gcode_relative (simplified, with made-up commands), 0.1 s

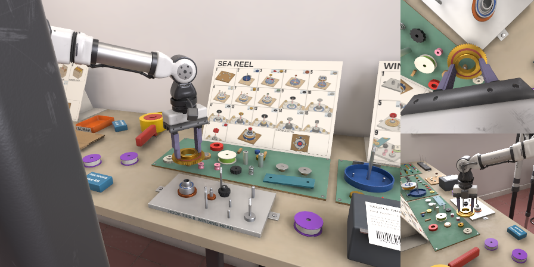R 727 -46 67, 1 0 -100, -69 73 -1, 53. Base. Camera 44 -266 411, 89 24 -38, 24 -97 -5

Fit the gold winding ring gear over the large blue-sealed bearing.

G91 G1 X-21.5 Y-5.5 Z2.7 A0.0 B0.0 C0.0 S43.4
